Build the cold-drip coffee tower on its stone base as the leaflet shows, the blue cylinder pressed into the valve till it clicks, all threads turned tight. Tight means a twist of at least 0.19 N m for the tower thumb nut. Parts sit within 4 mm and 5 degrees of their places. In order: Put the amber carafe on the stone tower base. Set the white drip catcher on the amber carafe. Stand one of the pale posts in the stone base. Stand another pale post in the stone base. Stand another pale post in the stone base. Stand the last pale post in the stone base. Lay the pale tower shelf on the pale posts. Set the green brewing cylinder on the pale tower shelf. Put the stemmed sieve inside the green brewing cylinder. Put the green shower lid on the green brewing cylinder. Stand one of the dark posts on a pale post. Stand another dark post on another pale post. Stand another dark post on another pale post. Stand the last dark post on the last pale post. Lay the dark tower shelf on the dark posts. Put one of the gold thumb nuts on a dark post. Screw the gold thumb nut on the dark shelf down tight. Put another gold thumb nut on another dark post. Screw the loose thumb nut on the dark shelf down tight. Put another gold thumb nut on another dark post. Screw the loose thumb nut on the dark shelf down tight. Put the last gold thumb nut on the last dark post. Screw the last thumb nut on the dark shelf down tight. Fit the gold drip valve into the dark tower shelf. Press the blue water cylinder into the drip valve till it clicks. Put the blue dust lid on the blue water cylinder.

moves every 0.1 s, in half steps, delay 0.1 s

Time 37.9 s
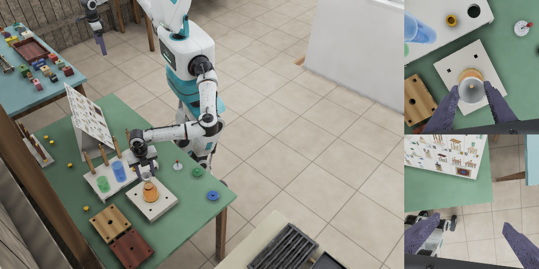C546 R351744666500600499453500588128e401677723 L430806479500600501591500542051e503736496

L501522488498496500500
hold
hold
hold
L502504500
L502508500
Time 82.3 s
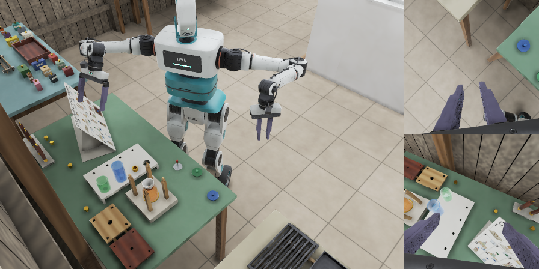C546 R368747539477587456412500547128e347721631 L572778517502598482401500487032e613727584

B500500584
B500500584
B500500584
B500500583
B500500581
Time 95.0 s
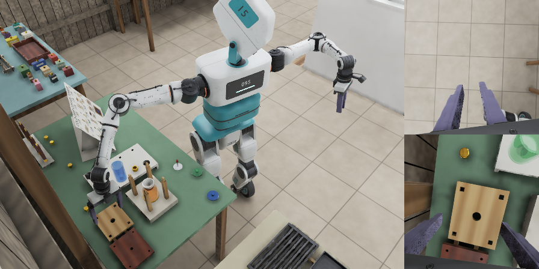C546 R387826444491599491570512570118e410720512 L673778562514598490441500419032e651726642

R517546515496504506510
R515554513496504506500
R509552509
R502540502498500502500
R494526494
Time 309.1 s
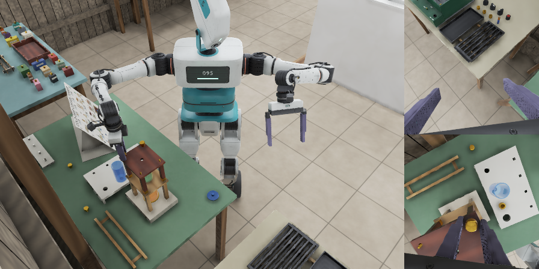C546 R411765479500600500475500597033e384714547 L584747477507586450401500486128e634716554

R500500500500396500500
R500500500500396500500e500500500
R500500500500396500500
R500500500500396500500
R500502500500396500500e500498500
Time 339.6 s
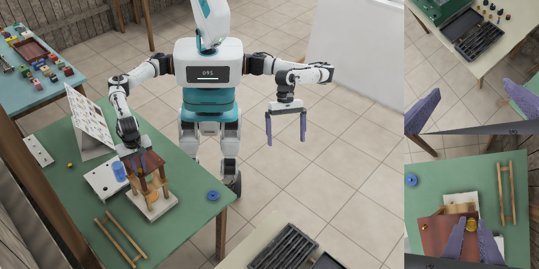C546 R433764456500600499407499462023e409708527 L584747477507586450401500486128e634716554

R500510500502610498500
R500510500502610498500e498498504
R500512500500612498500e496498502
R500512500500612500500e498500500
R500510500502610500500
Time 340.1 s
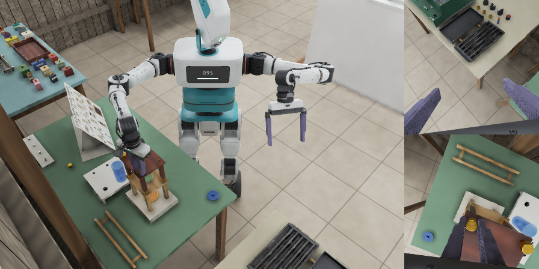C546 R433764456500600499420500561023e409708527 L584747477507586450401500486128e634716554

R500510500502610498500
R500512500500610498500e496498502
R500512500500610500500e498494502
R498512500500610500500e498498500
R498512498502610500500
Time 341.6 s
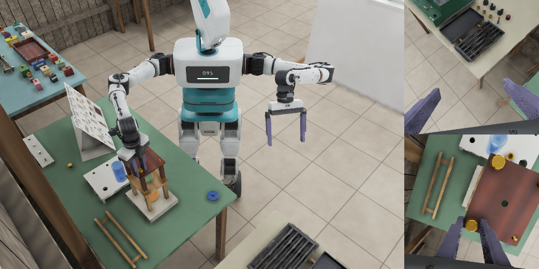C546 R433764456500600500547500588033e409706528 L584747477507586450401500486128e634716554

R500500500500392500500
R500500500500392500500
R498502500500394500500
R500500500500394500500e500502500
R500500500500394500500
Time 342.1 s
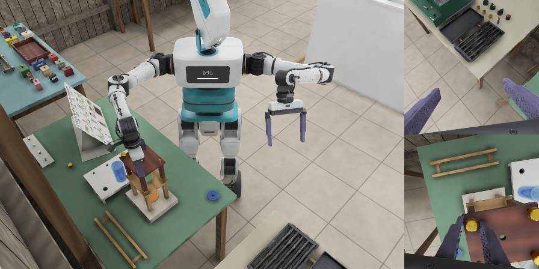C546 R433765456500600500450500586033e409708527 L584747477507586450401500486128e634716555

R500500500500394500500
R500502500500394500500e500500500
R500500500500394500500
R500498500500392500500
R500500500500392500500
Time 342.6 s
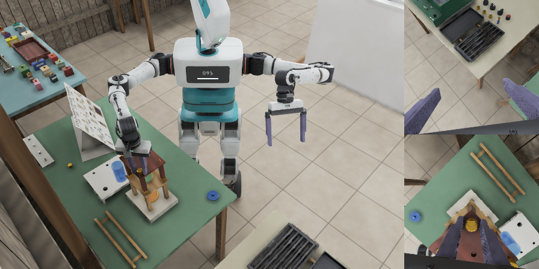C546 R433764456500600500400500503033e409708527 L584747477507586450401500486128e634716555

R500502500500394500500e500500500
R500502500500394500500
R500500500500394500500
R500500500500394500500
R500500500498394500500e498498500
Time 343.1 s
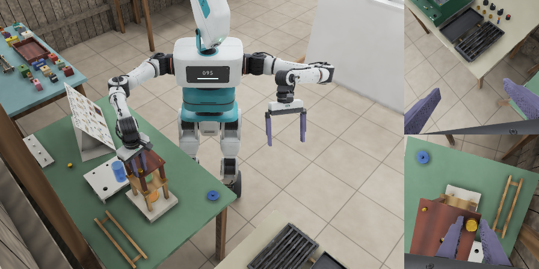C546 R433765456500600500444500417033e409709527 L584747477507586450401500486128e634716555

R500500500498392500500
R500498500500392500500
R500500500500394500500
R500500498500394500500e502496500
R498500500500394500500
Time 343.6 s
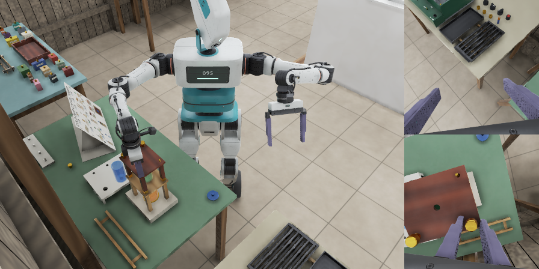C546 R433764456500600500541500409033e409710527 L584747477507586450401500486128e634716554

R500500500498394500500
R500502500500400500467
R500500500500438500500
hold
R500500500500498500500
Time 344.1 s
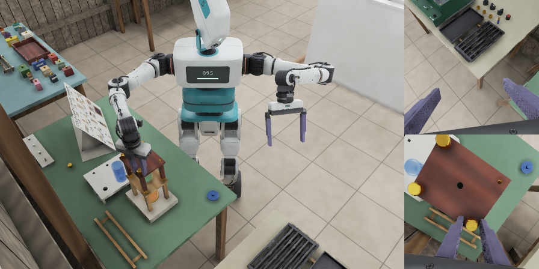C546 R433764456500600500593500464033e409711527 L584747477507586450401500486128e634716554

hold
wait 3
R500506500
R500510500500506500500
R500510500500544500500e498498502
R498510500500586500500e498496500
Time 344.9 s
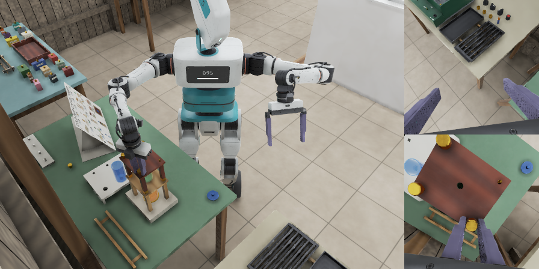C546 R433764456500600499593500463023e409711527 L584747477507586450401500486128e634716554

R498510498500604500500e498500500
R500510498502608500500e502502500
R500510500502608500500e500502502
R500510500500608500500e496504502
R500510500500608500500e498500500
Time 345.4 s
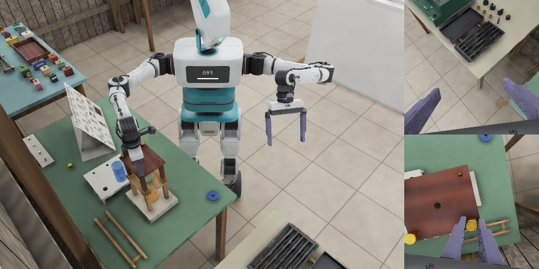C546 R433764456500600499527499404023e409709527 L584747477507586450401500486128e634716555

R500510500502608500500
R500512500502608498500
R500512500500608498500
R498512500502608500500e500498502
R498512500502608500500e502496500
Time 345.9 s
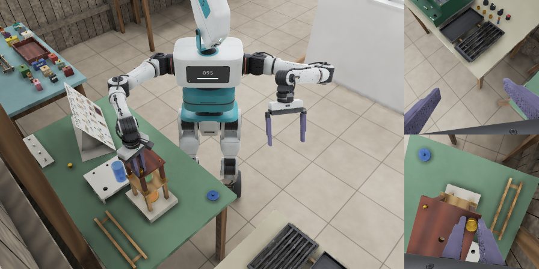C546 R433764456500600499433499426023e408710527 L584747477507586450401500486128e634716554

R500512500502608500500
R500512500502610500500
R500512500502610498500
R500512500502608498500e500498500
R500512500500608498500e496494502
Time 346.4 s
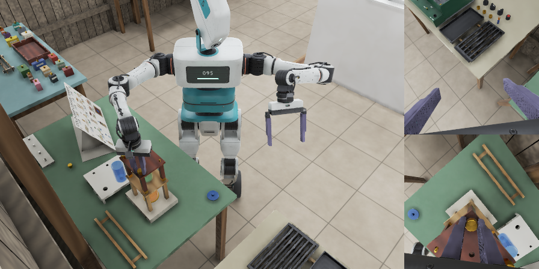C546 R433765456500600499404500528023e409708527 L584747477507586450401500486128e634716554

R500512500500608500500e498498500
R500512500502608500500e500502502
R500512500502608498500e500502498
R500512500500608498500e496498502
R500512500500608500500
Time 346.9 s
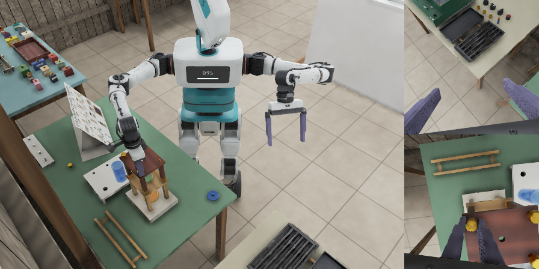C546 R433765456500600500463500593023e409707527 L584747477507586450401500486128e634716554

R500512498502608500500
R500512498502608500500
R500512500500608500500
R498512500500600500510e496496504
R498512500502564500500
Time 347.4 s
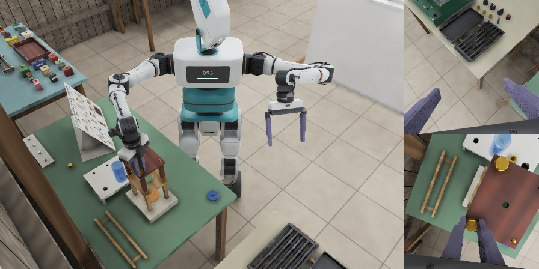C546 R433765456500600499559501581023e409707528 L584747477507586450401500486128e634716554

R500512500502524500500
hold
hold
R500498500
R500496500500492500500
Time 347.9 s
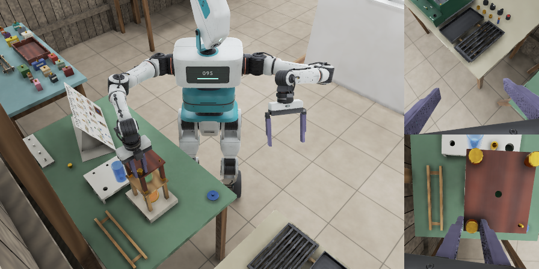C546 R433766456500600500579500561033e409706528 L584747477507587450401500486128e634716554

R500494498500456500500
R500492500500416500500
R500494500498396500500
R500498500500394498500e500498502
R500502500500394500500
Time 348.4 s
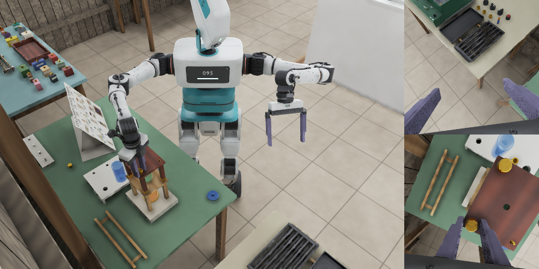C546 R433765456500600499537501593033e409707528 L584747477507586450401500486128e634716554

R500500500500394500500
R500500500500392500500
R500500500500392500500
R500500500500394500500e500500500
R500500500500394500500
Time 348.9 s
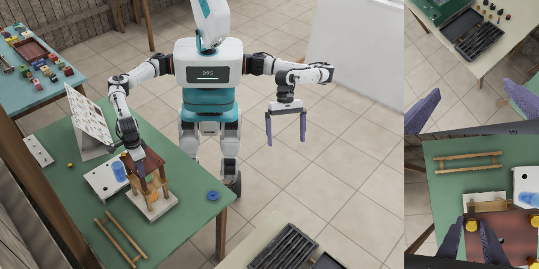C546 R433765456500600500441500581033e409708527 L584747477507586450401500486128e634716554

R500500500500394500500
R500502500500394500500
R500500500500394500500e502496500
R500500500500394500500
R500500500500392500500
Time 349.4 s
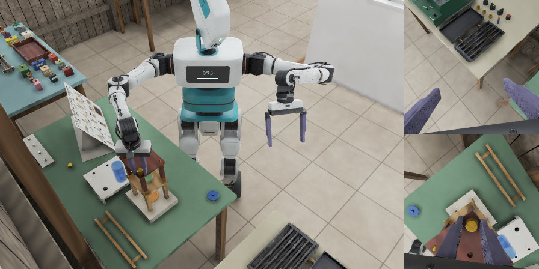C546 R433765456500600500400500493033e409708527 L584747477507586450401500486128e634716555

R500500500500392500500
R500500500500394500500
R500500500498394500500e498496500
R500500500498394500500
R500500500500394500500
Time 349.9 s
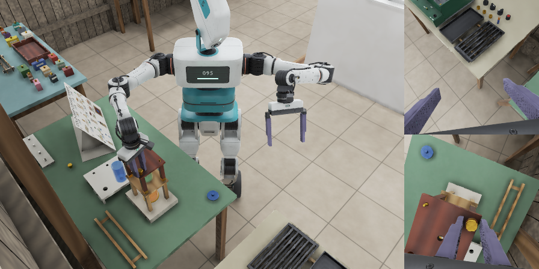C546 R433765456500600500453500412033e409709527 L584747477507586450401500486128e634716554

R500502500500394500500
R500500500500394500500
R500500500500392500500e500498502
R500500500500392500500
R500500498498394500500
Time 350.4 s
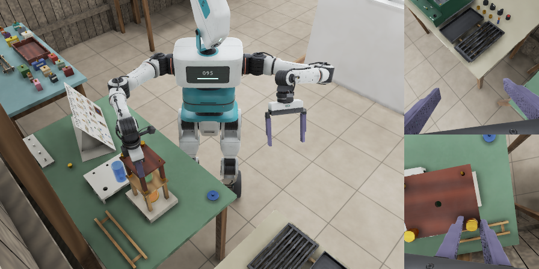C546 R433765456500600500559500419033e409710527 L584747477507586450401500486128e634716554

R500500500498402500467
R500500500500438500500
hold
hold
R500500500500500500500
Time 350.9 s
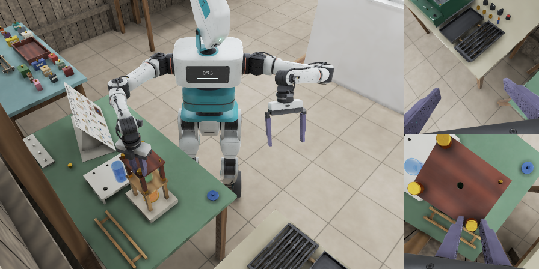C546 R433765456500600500593500464025e409711527 L584747477507586450401500486128e634716555

hold
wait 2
R500506500500500500504
R500510500500508500500
R500510500500544500500e498496502
R498510500500584500500e498494502
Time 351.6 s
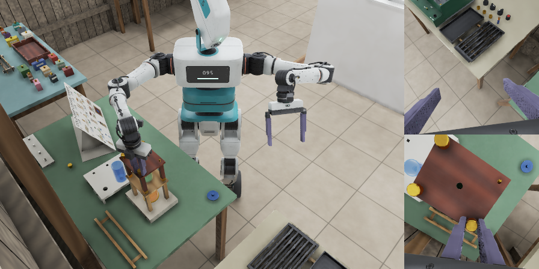C546 R433765456500600499591500458023e409711527 L584747477507586450401500486128e634716555

R498510500502604498500e498498504
R500510500502608498500
R500510500502608500500
R500510500502606500500
R500510500502606500500
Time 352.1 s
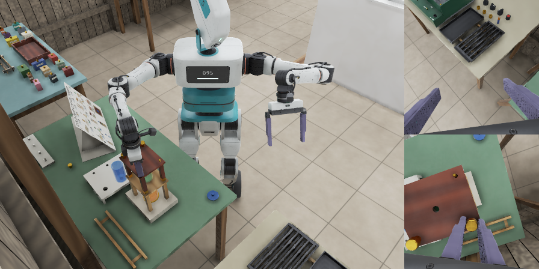C546 R433765456500600499518499402023e409710527 L584747477507586450401500486128e634716554

R500510500502608500500e500496502
R500510500502608500500
R500510500502608500500
R500510500502608500500
R500510500502606500500e500500502
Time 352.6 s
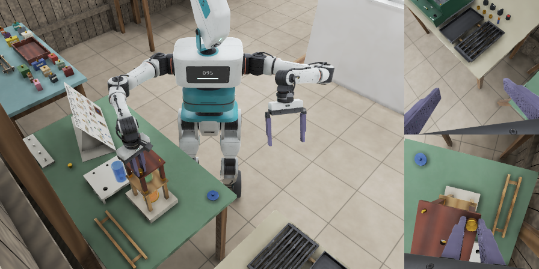C546 R433765456500600499426499432023e408709527 L584747477507586450401500486128e634716554

R500510500502606500500e502496500
R500510500502608498500
R500510500502608498500
R500510500500608500500
R500510500500608500500e498498500
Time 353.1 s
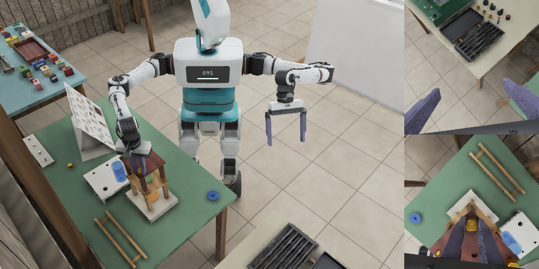C546 R433765456500600499403500525023e409709527 L584747477507586450401500486128e634716554

R498510500502608498500e500496502
R500510500502606498500e500498502
R500510500500606500500
R500510500500608500500
R500510500502608500500
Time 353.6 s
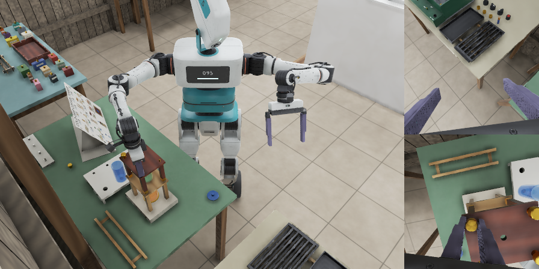C546 R433765456500600499469501595023e408708528 L584747477507586450401500486128e634716554

R500508500502608500500e502494502
R500506500502600500500
R500504500500564500500
R500504500500526500504
hold
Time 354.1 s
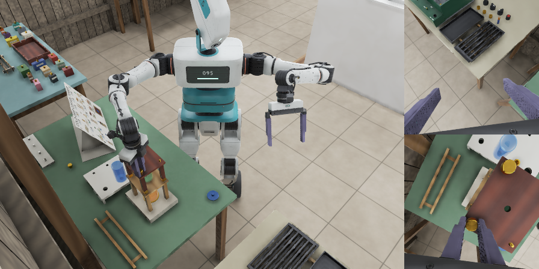C546 R433765456500600499544501590023e409707528 L584747477507586450401500486128e634716554

hold
hold
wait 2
R500504500500500500512
hold
hold
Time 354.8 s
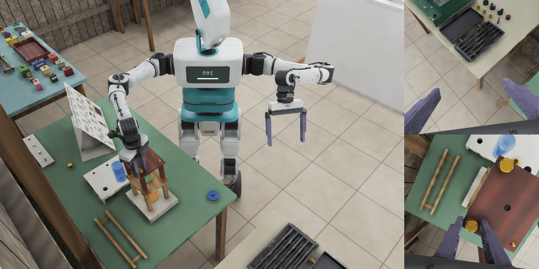C546 R433766456500600500545500589035e409707528 L584747477507586450401500486128e634716554

hold
R500484500
R500458500
R487442509
R462442525502502502500
R428460543504502504503
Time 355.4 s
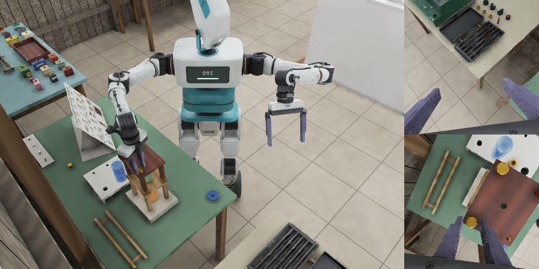C546 R430757458500600500545501589035e408703530 L584747477507586450401500486128e634716554

R405484557506502506500e436488545
R393500566507502509504e430496555
R390506568507502509500e431504561
R390506568507504509505e437510561
R392504568507504509500e445510558
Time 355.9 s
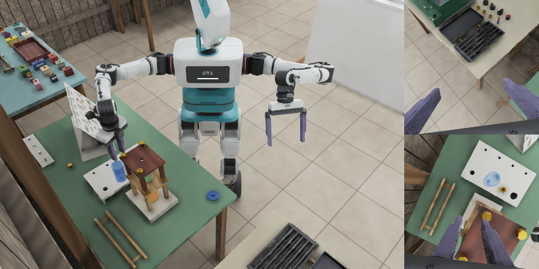C546 R403754474493600504547500588040e389702545 L584747477507586450401500486128e634716555

R390506568505502508500e449510558
R390510568505502508500
R393518566507502509503
R395528566507502509500
R399540564507502509500
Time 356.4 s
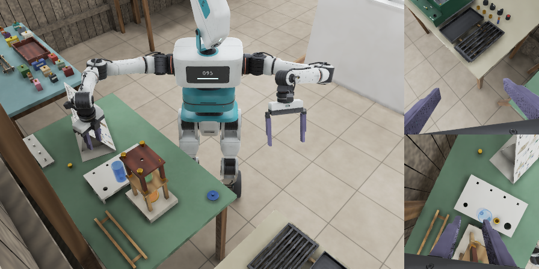C546 R374757493486598509549499587043e376708561 L584747477507586450401500486128e634716555

R401550561505504510500
R407562557505504510500
R413574555505502510500e480524547
R418582550505502508503e485524539
R424588546505502508500
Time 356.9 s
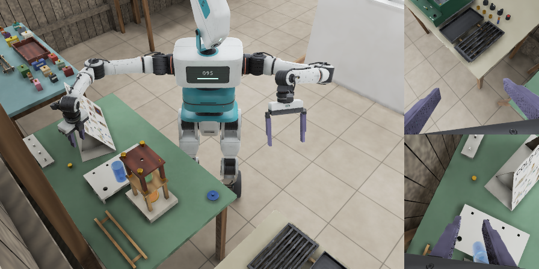C546 R350771507478597514552499586043e371714572 L584747477507586450401500486128e634716555

R428594545505502510500
R430596543505502510500
R432596543503502508500
R430594545503502508500
R430594545503502508500
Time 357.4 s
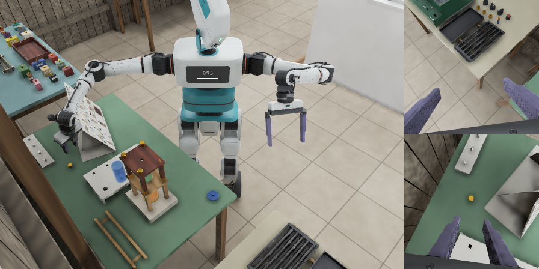C546 R330797519471594520553498584046e369721578 L584747477507586450401500486128e634716555

R433596541503502510500
R439598535503502510500
R450600528
R467592517500500504500
R485570507
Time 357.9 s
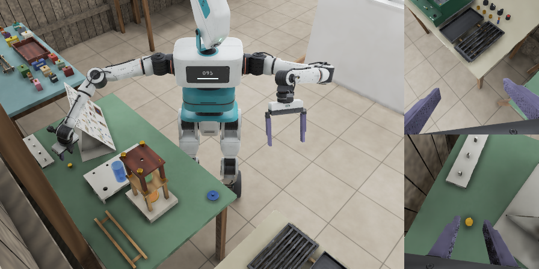C546 R313824530465590525555499583046e370729572 L584747477507586450401500486128e634716555

R498542500
R502518498
hold
hold
hold
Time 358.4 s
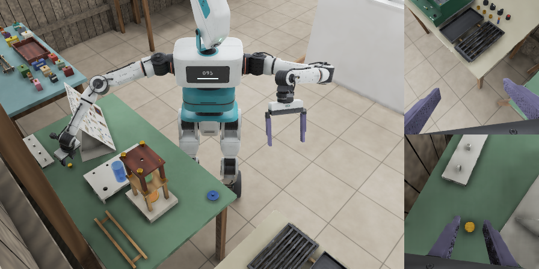C546 R311835531464590524555500583046e373735567 L584747477507586450401500486128e634716555

hold
R500520498
R500540496
R500544496500500502500
R500538498500500502460
R500522500500500500460
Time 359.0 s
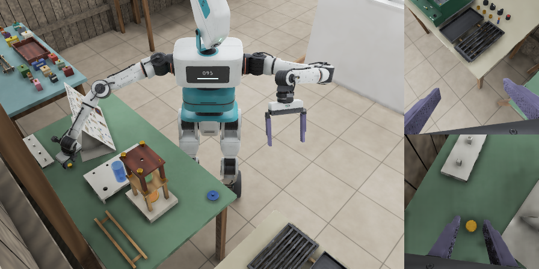C546 R311842531464590524555500583046e375739564 L584747477507586450401500486128e634716555

R500506500500500500460
R500500500
R500500500500500500473
hold
R500496500
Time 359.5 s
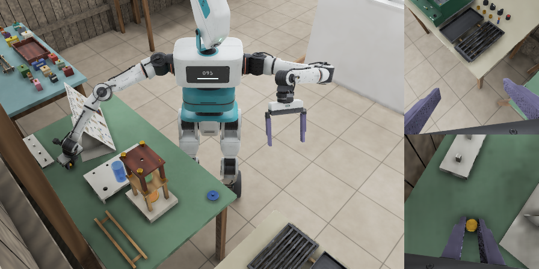C546 R311844531464590524556500583023e376742562 L584747477507586450401500486128e634716555

R500474500
R502446500500498498500
R510416497502488494500e471440540
R525398492509478489500e475438544
R548398482516460479500
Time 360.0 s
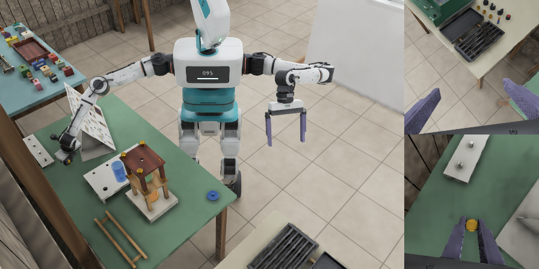C546 R312833530464590523552499585023e372733568 L584747477507586450401500486128e634716554

R566404473520442469500
R577408470521432466500
R579410468519430465500
R579410468517430465500
R581408468515430467500
